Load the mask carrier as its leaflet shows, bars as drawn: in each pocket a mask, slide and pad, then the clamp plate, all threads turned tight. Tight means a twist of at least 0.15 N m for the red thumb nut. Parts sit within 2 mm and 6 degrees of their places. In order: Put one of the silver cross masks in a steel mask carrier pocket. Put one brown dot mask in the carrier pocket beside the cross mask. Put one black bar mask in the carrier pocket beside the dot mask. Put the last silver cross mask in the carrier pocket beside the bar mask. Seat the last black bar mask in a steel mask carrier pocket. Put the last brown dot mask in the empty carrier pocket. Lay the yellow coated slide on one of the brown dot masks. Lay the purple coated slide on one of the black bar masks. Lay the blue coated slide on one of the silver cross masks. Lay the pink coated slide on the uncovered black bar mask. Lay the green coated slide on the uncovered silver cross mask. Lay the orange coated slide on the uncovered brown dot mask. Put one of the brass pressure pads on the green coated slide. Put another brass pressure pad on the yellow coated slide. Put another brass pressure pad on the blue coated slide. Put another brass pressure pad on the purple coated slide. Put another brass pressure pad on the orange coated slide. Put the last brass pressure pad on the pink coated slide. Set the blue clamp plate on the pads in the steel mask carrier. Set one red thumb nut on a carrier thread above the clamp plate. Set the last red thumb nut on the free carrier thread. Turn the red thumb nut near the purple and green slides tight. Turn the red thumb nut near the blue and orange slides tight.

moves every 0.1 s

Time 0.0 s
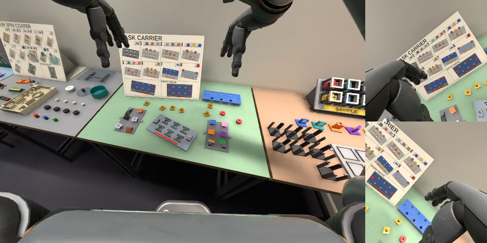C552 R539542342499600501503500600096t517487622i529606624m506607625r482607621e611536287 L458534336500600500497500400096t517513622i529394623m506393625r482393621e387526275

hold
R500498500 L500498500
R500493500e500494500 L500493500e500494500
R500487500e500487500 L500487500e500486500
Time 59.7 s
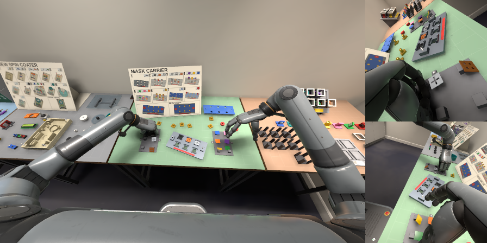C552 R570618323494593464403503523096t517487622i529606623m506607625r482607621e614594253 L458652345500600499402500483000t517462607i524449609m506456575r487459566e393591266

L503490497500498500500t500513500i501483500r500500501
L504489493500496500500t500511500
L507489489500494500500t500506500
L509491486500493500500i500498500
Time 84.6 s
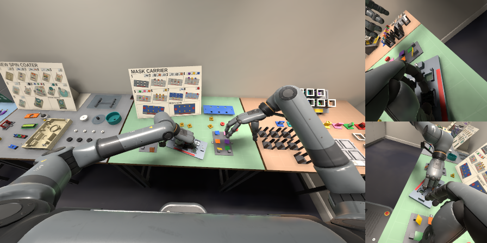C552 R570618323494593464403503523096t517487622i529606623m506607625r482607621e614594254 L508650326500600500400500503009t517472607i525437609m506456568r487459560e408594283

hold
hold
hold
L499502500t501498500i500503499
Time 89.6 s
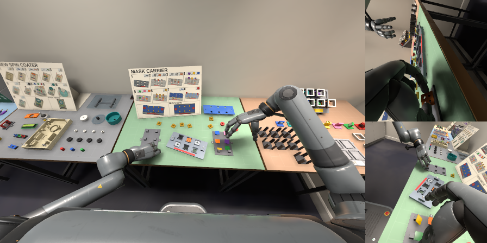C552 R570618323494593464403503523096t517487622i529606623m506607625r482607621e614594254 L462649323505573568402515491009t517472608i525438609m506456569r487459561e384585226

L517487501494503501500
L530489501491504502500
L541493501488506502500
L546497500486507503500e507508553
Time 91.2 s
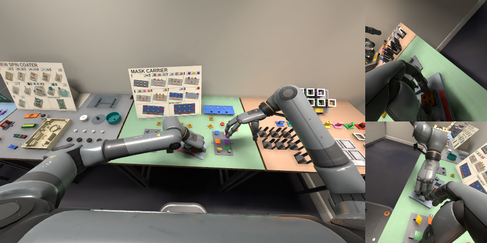C552 R570618323494593464403503523096t517487622i529606623m506607625r482607621e614594253 L519648321505599512401504515009t517472608i525438609m506456569r487459561e412594286

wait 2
L500500500
L500501500
L500503500500499500500
L500505500
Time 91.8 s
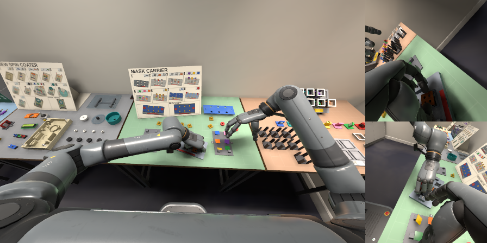C552 R570618323494593464403503523096t517487622i529606623m506607625r482607621e614594253 L519648321506599512401504514009t517472608i525438609m506456569r487459561e412595286

L500505500
L500504499
L500503499
hold
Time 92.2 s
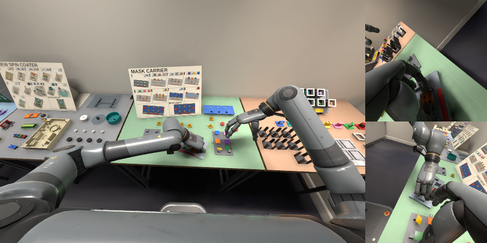C552 R570618323494593464403503523096t517487622i529606623m506607625r482607621e614594253 L519650321505599513401504514009t517472608i525438609m506456569r487459561e412595285

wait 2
L500500500t500499499i500502499
Lt500499500i500501500
L500499500t500501500i500499500
Lt500502500i500498500
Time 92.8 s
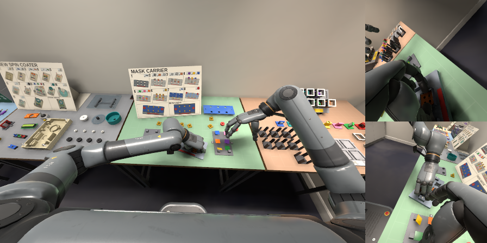C552 R570618323494593464403503523096t517487622i529606623m506607625r482607621e614594253 L519650321505599512401504514009t517472608i525438609m506456569r487459561e412595285

Lt500503501i500497500
Lt500504500i500496500
Li500496500m500500501r500500501
Lt500501500m500500503r500501503
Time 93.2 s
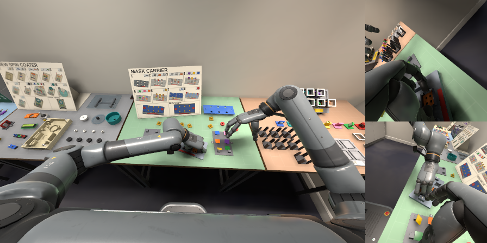C552 R570618323494593464403503523096t517487622i529606623m506607625r482607621e614594253 L520650321505599513401504514015t517476608i526434609m506456569r487459561e412595285

hold
Rm500493500r500499500
Rm500467495r502480501 Lt501499500
Rm500444474r504448488
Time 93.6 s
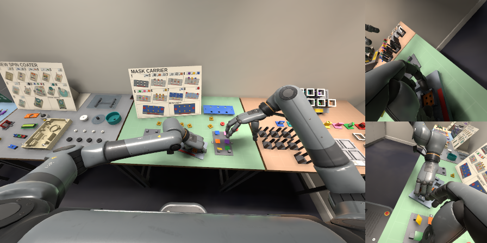C552 R570618323494593464403503523096t517487622i529606623m506603625r482606621e614594253 L519650321505599513401504514016t517476608i526432609m506456571r487460564e412595285

Ri500499500m500448458r505437459 Lt501499499
Rm500470460r503456448
Rr501483459
Rm500497492
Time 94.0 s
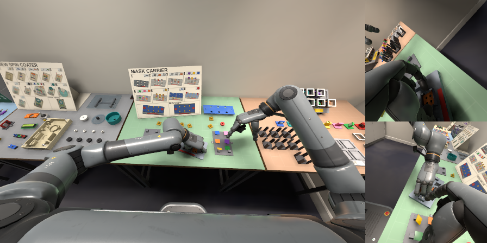C552 R570618323494593464403503523071t517487622i529605624m506545581r487540573e614594253 L519650321505599513401504514014t518475607i526432609m506456571r487460564e412595285

Rm500499494r500500494 Lt500501500
Rt500503501i499492502 L500499500
R500501500t500508502i499487502e502497499 L500493500
R499502500t500511502i499484499e504494499 L497486502500498500500t500498501i500503500m500500504r500500503
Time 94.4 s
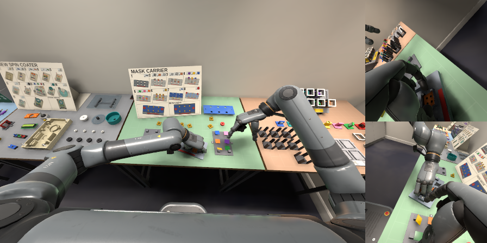C552 R570618323494593464403503523065t517490623i528598625m506544575r487540567e615594253 L520649321506599512401504514015t518476607i526432609m506456571r487460564e412595285

R498503500t500510501i499489495 L488484511499495500500t500499500i500501499m500500503
R497504500t500510498i500490489 L478485520498493501500t500497500i500503499m500500501r500500501
R495506500t500510493i499489486 L469491528498492501500t500497500i500503500m500500501r500500501
R495507501t500511488i499489489 L463497533498491500500t500499500i500502500
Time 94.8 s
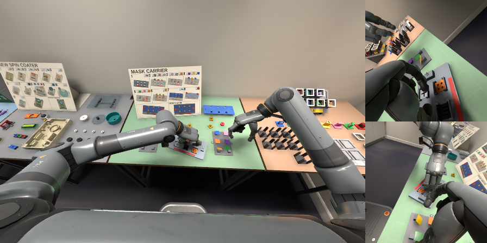C552 R569621323494593464403503523042t517504622i527581615m506544575r487540567e615593253 L511643329503599511400503505011t518473607i526435608m506456574r487460566e407591285

R495508501t500512486i499490494 L461499534497490500500t499500500i500501501
R494509501t500511489i499491498 L461499533497490501500i500501500
R493510500t500511494i500495499 L462500534498490501500t500497499i500503499m500500498r500500499
R493511501t500509498i500496500 L462500534498490501500t500499500i500501500m500501500r500500501
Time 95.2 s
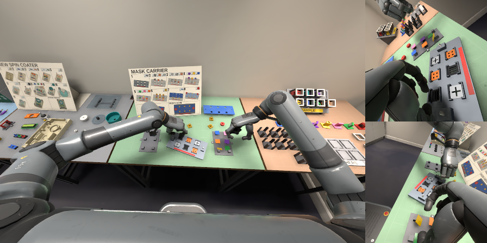C552 R566625323495593464403503523022t517518608i526569609m506544575r487540567e613595254 L494643344502600507401503489010t517473607i525437608m506456575r487460566e401586283

R492513501t500503499i499494498m500500499r500500499 L462500534497490500500t500497499i500502499m500500499r500500499
R491514501t500499500i500499500m500500501 L461500534497490500500t500500501i500498501m500500501r500500501
R491514501t500501500m500500501 L463500532498490501500
R491514501t500501500i500499500m500500501 L465500530498490501500
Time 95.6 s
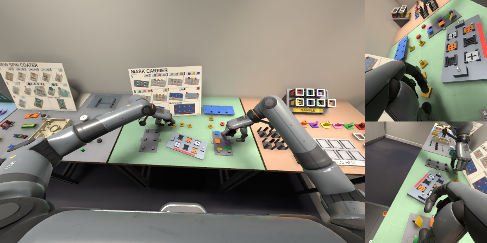C552 R562631324495593464403503523017t517521607i526567608m506544575r487540566e612597254 L477643358501600503403501474008t517471608i525437609m506456575r487460567e399582284

R491514501501500501500t501508498i500492497m500500497r500501498 L470501526498492501500
R491514501t500501500i500500501m500500499r500500501 L476504521498494501500
R492513501t500501500i501504501r500500501 L486507513499496500500
R492512501 L493509506500497500500
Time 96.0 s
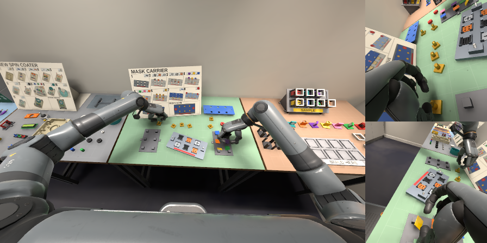C552 R558637324494593465403502523013t518525607i526565608m506544574r487540566e609599254 L467645367500600500406500465008t517471608i525436609m506456575r487460567e400582285

R493511501m500500501
R493510501
R494509500
R495509501
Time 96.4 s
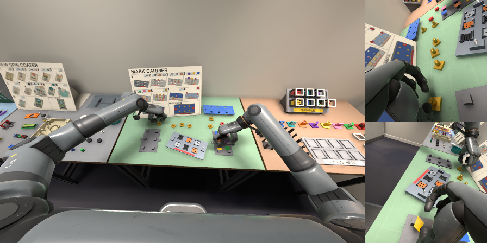C552 R555641325494593465403502523015t518525607i526569609m506544575r487540567e608601255 L466646368500600500407500463008t517471608i525436609m506456575r487460567e400582285

R495508501
R495507501
R496506500 L500500500
R497505500
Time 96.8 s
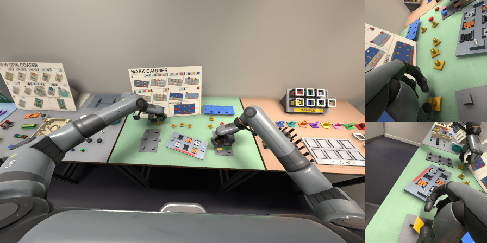C552 R553645325494593465403502523015t518525607i526569609m506544575r487540567e606602255 L466646368500600500407500463008t517471608i525436609m506456575r487460567e400582285

R497505500
R498504500
R499503500
R500502500
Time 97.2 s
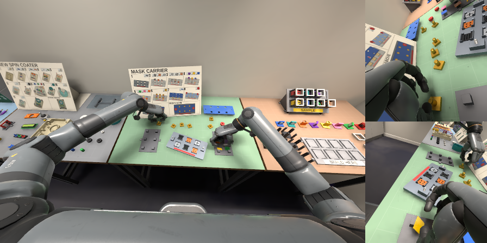C552 R552647325494593465403502523015t518525607i526569609m506544575r487540567e606603255 L466646368500600500407500463008t517471608i525436609m506456575r487460567e400582285

hold
hold
R501502499
R501505498501501499500
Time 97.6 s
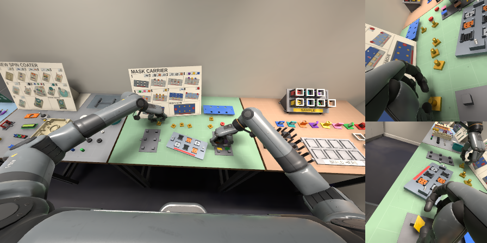C552 R553647325494593465403502523015t518525607i526569609m506544575r487540567e606603255 L466646368500600500407500463008t517471608i525436609m506456575r487460567e400582285

R501507498
R501507497501500499500
R501508497
R500508497501500500500t500502500i500498500
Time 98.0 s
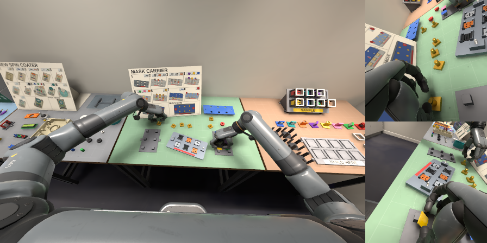C552 R553651324495594466403503524015t518525607i526569609m506544575r487540567e606603253 L466646368500600500407500463008t517471608i526436609m506456575r487460567e400582285

R499506498t500504500i500495500
R500503499
R500501499i500495500
R500501499t500498500i500499500
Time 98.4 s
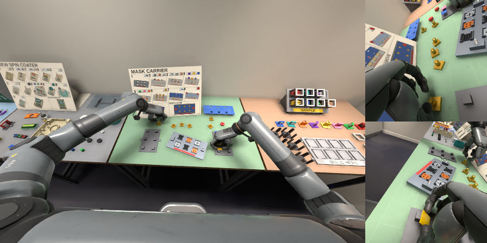C552 R553652324495594467403503524010t517528607i526564609m506544575r487540567e605604252 L466646368500600500407500463008t517471608i525436609m506456575r487460567e400582285

Rt500501500i500498499m500500499r500500499
Rt501503499i500496498m500500497r500500497
Rt501505499
Rt501506498i500495498m500500497r500500497
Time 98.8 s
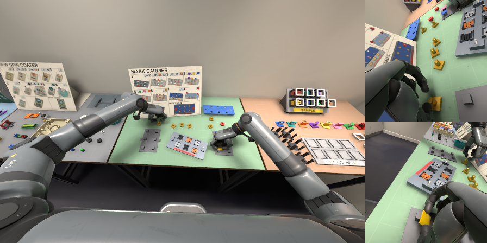C552 R553652324495594467403503524009t517528607i525563608m506544572r487540564e605604252 L466646368500600500407500463008t517471608i525436609m506456575r487460567e400582285

Rm500500497r500500497
Rt501506498i500495499m500500497r500500497
Rm500500497r500500497
Rm500500497r500500497
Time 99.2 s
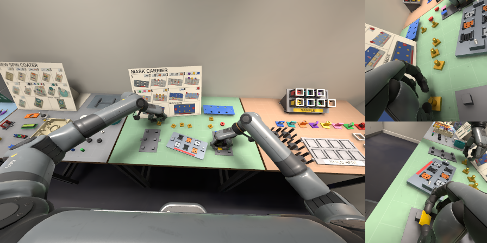C552 R553652324495594467403503524009t517528607i525563608m506544569r487540561e606604252 L466646368500600500407500463008t517471608i525436609m506456575r487460567e400582285

hold
Rm500500497r500501497
hold
hold
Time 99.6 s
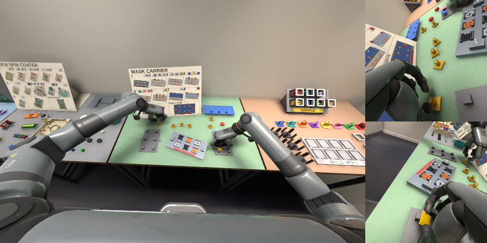C552 R553652324495594467403503524009t517528607i525563608m506544565r487541557e605604252 L466646368500600500407500463008t517471608i525436609m506456575r487460567e400582285

Rm500501498r500501499
hold
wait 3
R499493500501501500500
R494486501503502499500
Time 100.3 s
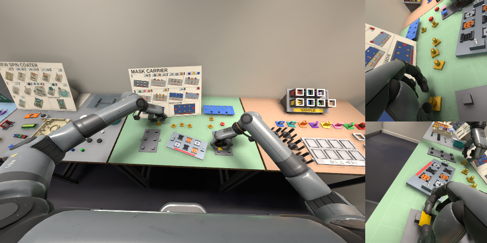C552 R552650324495595468403503525009t517528607i525562608m506545564r487542557e606604252 L466646368500600500407500463008t517471608i525436609m506456575r487460567e400582285

R480484505508504498500t502507497i500495498r500501500
R466487510512505497500
R455493513513506496500
R450497516514507496500
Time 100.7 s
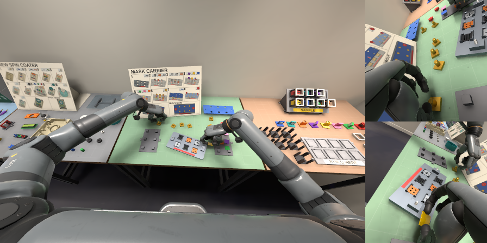C552 R537646329498599485406503533009t517528607i525562608m506545564r486543557e603606253 L466646368500600501407500463008t517471608i525436609m506456575r487460567e400582285

R449499516515507496500
R450499515516507497500
R456499512514506497500
R465500510511505498500
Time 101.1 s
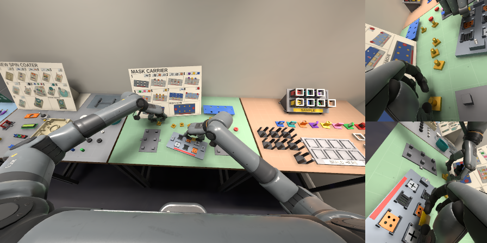C552 R517646336503600505409501542009t517528607i525562608m506545564r486543557e594611256 L466646368500600500407500463008t517471608i525436609m506456575r487460567e400582285

R477504507507504499500
R488506503504502499500
R496504501
R500502500501500500500
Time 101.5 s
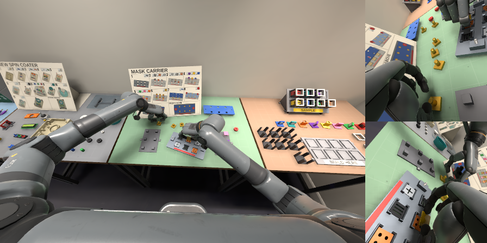C552 R512647338505599510411500545009t517528607i525562608m506545564r486543557e589613257 L466646368500600500407500463008t517471608i525436609m506456575r487460567e400582285

hold
R500500500
R500500500
R500503500500502500500
R501505500501504500500
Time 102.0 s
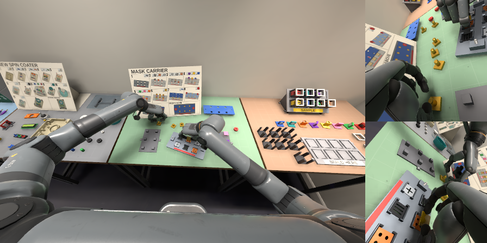C552 R512648338505599511411499545009t517528607i525562608m506545564r486543557e589614256 L466646368500600500407500463008t517471608i525436609m506456575r487460567e400582285

R501506500501503500500
R500505499
R500504500
R500503500
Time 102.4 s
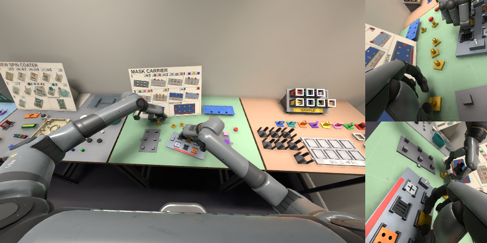C552 R512650338505599511412499548008t517529607i525562608m506545564r486543557e588614255 L466646368500600500407500463008t517471608i525436609m506456575r487460567e400582285

R500503500t501505498i500497499
Rt501503499i500498500m500500501r500499501
R500502500m500500502
Rt501504499i500497500r500499502e497502498
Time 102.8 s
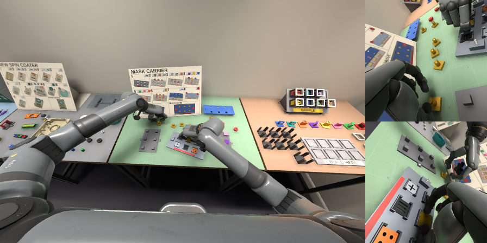C552 R512651338505599512412499548008t517529607i525563609m506545565r487542557e588614255 L466646368500600501407500463008t517471608i525436609m506456575r487460567e400582285

Ri500497499r500500501
hold
Rm500500501r500500501
hold
R500501500t501502499i500499499
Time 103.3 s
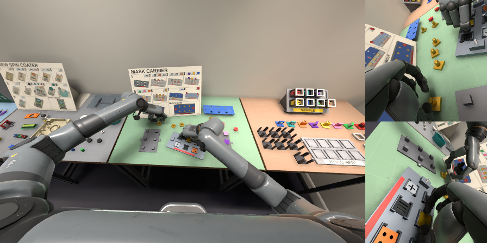C552 R512651338505599512412499548009t517528607i525563609m506545566r487542559e588615255 L466646368500600501407500463008t517471608i525436609m506456575r487460567e400582285

R500500500t500499500i500500501m500500499r500500499
Ri500501500m500500499r500500499
Rt500498500i500502500
Rt500497501i500503500
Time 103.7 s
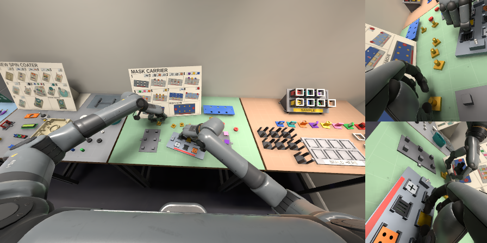C552 R512651338505599511412499548010t517528607i525563609m506545566r487542558e588615254 L466646368500600500407500463008t517471608i525436609m506456575r487460567e400582285

Rt500496500i500504500
Rt500498500m500500501r500500501
Ri500502500m500499505r500499504
Ri500501500m500500506r500499505
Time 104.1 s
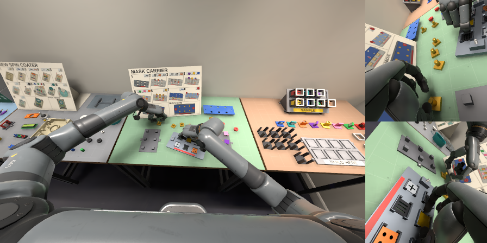C552 R512651338505599511412499548015t517524608i526567609m506545566r487542559e588615254 L466646368500600500407500463008t517471608i525436609m506456575r487460567e400582285

R502496500i500501500m500500506r500499505
R505491500499500500500m500500505r500499504
R515490499498499501500r500499503
R530494498498499501500
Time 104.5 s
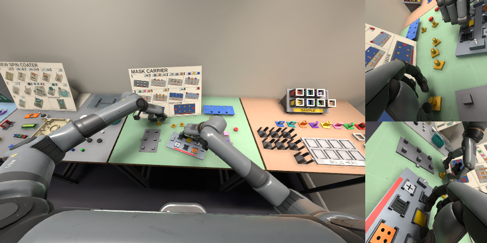C552 R514648338505599511412499548015t517524607i526568609m506544573r487540565e590614254 L466646368500600500407500463008t517471608i525436609m506456575r487460567e400582285

R542498498498498501500m500500501r500500501
R549499498497497501500
R551498497496498501500
R552499497496498501500e524486486
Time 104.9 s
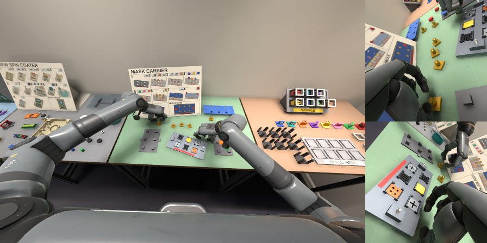C552 R536647336502600506411499545015t517524607i526568609m506544575r487540566e602607249 L466646368500600500407500463008t517471608i525436609m506456575r487460567e400582285

R550499498496497501500e520486488
R549499498496498501500
R544499498497498501500 L500500500
R536499498498498500500
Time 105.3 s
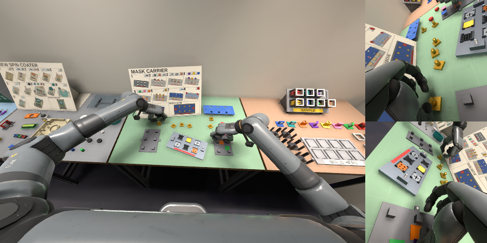C552 R555647335501600502409500542015t517524607i526568609m506544575r487540566e610601244 L466646368500600501407500463008t517471608i525436609m506456575r487460567e400582285

R526500499498499500500
R516502500
R508502500
hold
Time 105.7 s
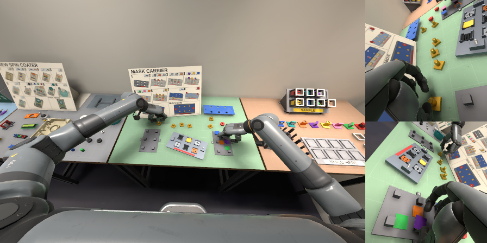C552 R565647335500600500409500541015t517524607i526568609m506544575r487540566e613599242 L466646368500600500407500463008t517471608i525436609m506456575r487460567e400582285

hold
R500501500
R500504500
R500507499
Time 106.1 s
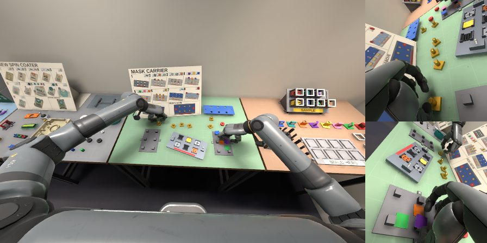C552 R565648335500600500409500541015t517524607i526568609m506544575r487540566e612599243 L466646368500600500407500463008t517471608i525436609m506456575r487460567e400582285

R500508499
R500507500t500503500i500497500
R500505500t500505500i500495500
R500503500
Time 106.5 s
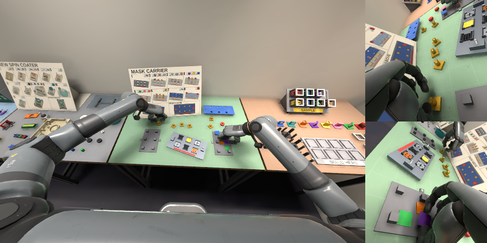C552 R565651335500600500409500541011t517527608i526565609m506544575r487540566e612600242 L466646368500600500407500463008t517471608i525436609m506456575r487460567e400582285

R500502500i500495500
Rt500498500i500499500
Rt501501499i500497498m500500499r500500499
Rt501502499m500500497r500500497
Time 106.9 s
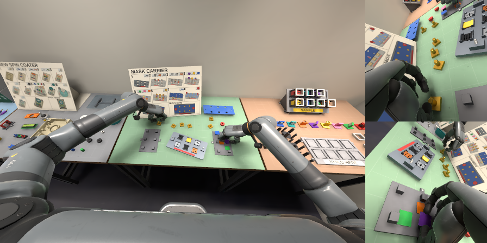C552 R565651335500600500409500541010t517527607i525563608m506544574r487540566e612600242 L466646368500600501407500463008t517471608i525436609m506456575r487460567e400582285

Rt501504499i500496499
Rm500500497r500500497
Rt500503499m500500497r500500497
Rm500500497
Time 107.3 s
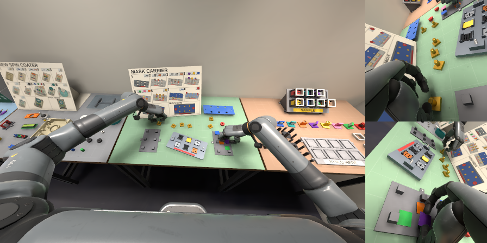C552 R565651335500600500409500541010t517528607i525563609m506544570r487540562e612600243 L466646368500600501407500463008t517471608i525436609m506456575r487460567e400582285

Rm500500497r500501498
Rm500500497
R499501500
R497495500
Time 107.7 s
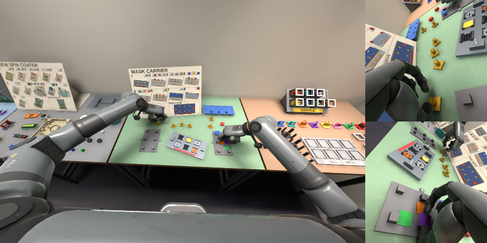C552 R565651335500600500409500541009t517528607i525563609m506544567r487541560e612600243 L466646368500600501407500463008t517471608i525436609m506456575r487460567e400582285

R492490500
R478491502500502500500t501505498i500496498m500500501
R464495504499503500500
R454497506500503500500t501506498i499494497m500500499r500501498
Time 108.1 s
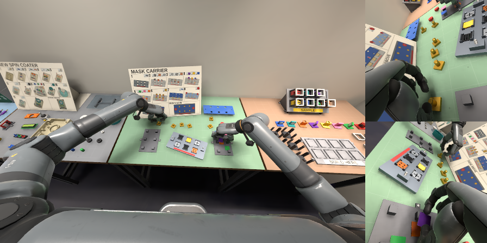C552 R554648336500600499410501544009t517528608i525562609m506544568r487541560e610601245 L466646368500600501407500463008t517471608i526436609m506456575r487460567e400582285

R450499506500504499500
R448500506500504500500t501505498i499495498m500500497r500501498
R448499506501503500500t501504499i500496499e473517517
R448499505501503500500m500500499
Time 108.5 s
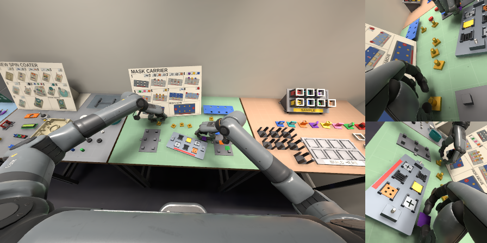C552 R531647339501600499412501548009t517528608i525562609m506544565r487542558e600608253 L466646368500600500407500463008t517471608i525436609m506456575r487460567e400582285

R448500505500504500500
R450500506500504500500m500500501r500500501
R452500506501504501500i500497498m500500502r500499501
R459500505501503501500i500496498m500500501
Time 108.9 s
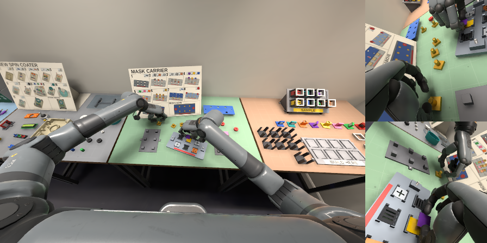C552 R509648341500600499416501554009t517528608i525562609m506544566r487542559e587613261 L466646368500600500407500463008t517471608i525436609m506456575r487460567e400582285

R467500503500502500500t502505498
R479502502m500501499r500501499
R489505501500501500500t501504498i500497499
R496504500m500500501r500500501
